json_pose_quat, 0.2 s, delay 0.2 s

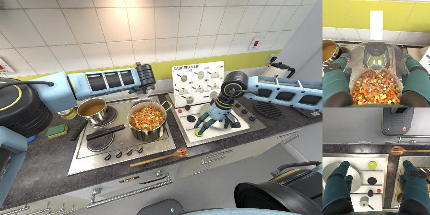R 352 -320 206, 0 0 -100, 0 100 0, 112, tips 19 -66 131, 19 66 131, -19 66 131, -19 -66 131. L 643 -48 276, 74 4 -67, 5 -100 -1, 112, tips 19 64 130, 19 -66 130, -19 -66 130, -19 66 130. Base. Camera 134 -24 615, 68 -18 -71, -26 -97 0
{"right": {"position": [0.352, -0.320, 0.206], "rotation": [0.001, 0.000, -1.000, -0.001], "gripper": 0.112, "thumb": [0.019, -0.066, 0.131], "index": [0.019, 0.066, 0.131], "middle": [-0.019, 0.066, 0.131], "ring": [-0.019, -0.066, 0.131]}, "left": {"position": [0.643, -0.048, 0.276], "rotation": [0.014, -0.913, -0.023, -0.406], "gripper": 0.112, "thumb": [0.019, 0.064, 0.130], "index": [0.019, -0.066, 0.130], "middle": [-0.019, -0.066, 0.130], "ring": [-0.019, 0.066, 0.130]}, "base": [0.000, 0.000, 0.000]}

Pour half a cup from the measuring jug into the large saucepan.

{"right": {"position": [0.352, -0.319, 0.206], "rotation": [0.000, 0.000, -1.000, -0.001]}, "left": {"position": [0.638, -0.049, 0.267], "rotation": [0.014, -0.881, -0.021, -0.473], "gripper": 0.099, "thumb": [0.018, 0.035, 0.135], "index": [0.019, -0.014, 0.133], "middle": [-0.018, -0.014, 0.133], "ring": [-0.018, 0.014, 0.133]}}
